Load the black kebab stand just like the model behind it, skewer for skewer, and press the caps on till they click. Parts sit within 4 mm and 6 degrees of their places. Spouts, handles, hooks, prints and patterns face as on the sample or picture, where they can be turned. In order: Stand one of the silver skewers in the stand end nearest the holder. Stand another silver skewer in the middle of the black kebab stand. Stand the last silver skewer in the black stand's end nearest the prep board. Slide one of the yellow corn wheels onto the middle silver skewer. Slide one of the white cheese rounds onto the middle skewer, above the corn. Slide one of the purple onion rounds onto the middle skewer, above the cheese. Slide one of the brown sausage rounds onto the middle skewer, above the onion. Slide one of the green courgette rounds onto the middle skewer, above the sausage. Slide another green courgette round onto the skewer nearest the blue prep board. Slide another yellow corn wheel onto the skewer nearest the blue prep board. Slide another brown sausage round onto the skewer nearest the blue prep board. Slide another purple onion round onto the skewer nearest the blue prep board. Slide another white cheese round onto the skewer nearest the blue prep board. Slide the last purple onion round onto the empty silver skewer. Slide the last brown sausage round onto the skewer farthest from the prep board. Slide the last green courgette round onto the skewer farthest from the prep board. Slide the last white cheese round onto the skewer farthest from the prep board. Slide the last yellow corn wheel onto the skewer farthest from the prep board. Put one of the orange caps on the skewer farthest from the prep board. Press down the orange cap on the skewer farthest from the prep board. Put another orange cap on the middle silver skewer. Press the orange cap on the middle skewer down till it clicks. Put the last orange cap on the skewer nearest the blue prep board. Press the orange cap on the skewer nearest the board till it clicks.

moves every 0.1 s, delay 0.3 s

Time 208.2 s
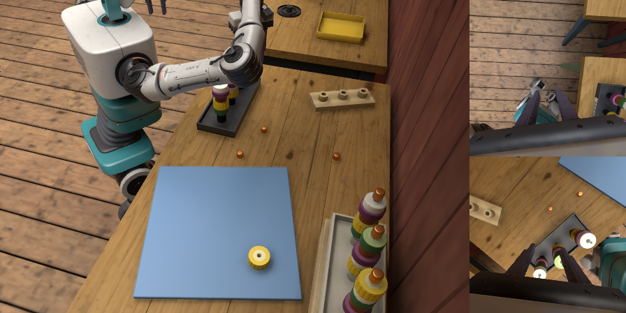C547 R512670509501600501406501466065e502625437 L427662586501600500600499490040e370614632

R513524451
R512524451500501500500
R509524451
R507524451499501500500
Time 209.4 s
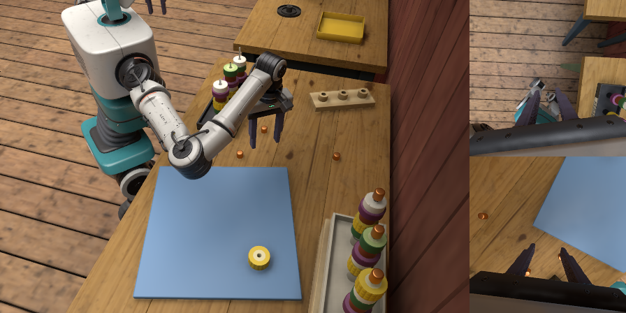C547 R521696441500600501405500469065e471659394 L427661586501600500600499490040e370614632

R495502445e471492491
R496502445499501500500e472485492
R496502445e474479493
R495502445499501500500e477476497
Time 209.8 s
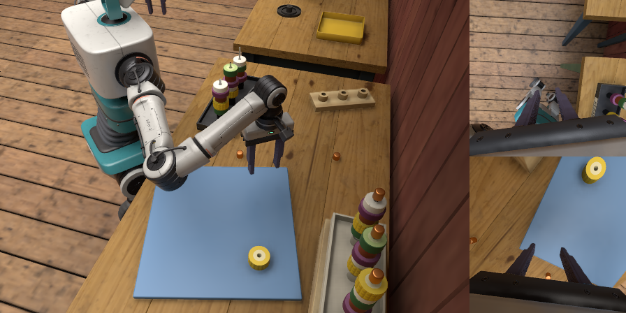C547 R518697417500600501405500470065e456661389 L427662586501600500600499490040e370614632

R496501445e481475498
R496502445499501499500e487473500 Le501501501
R496503444e494479501
R496504446e502492501
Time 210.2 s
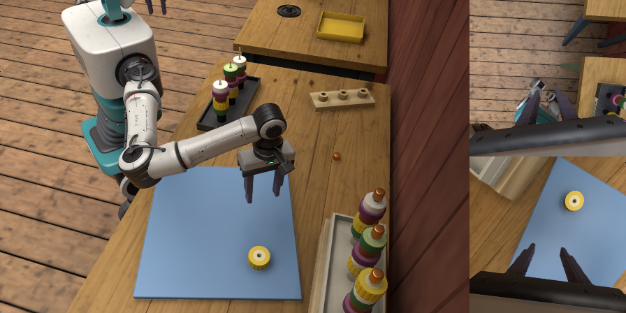C547 R516697393499600501404500471065e445653386 L427662586501600500600499490040e370614632

R497508455500501499500e506498500
R498514465499501500500
R499515480
R500512494
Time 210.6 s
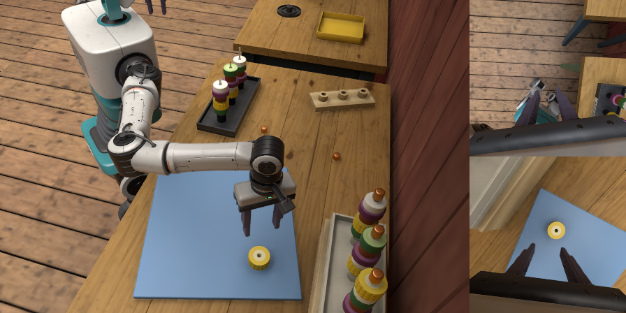C547 R514698369500600501404500472065e443645387 L427662586501600500600499490040e370614632

R501507500
R500504500500500500500
R500502500
hold
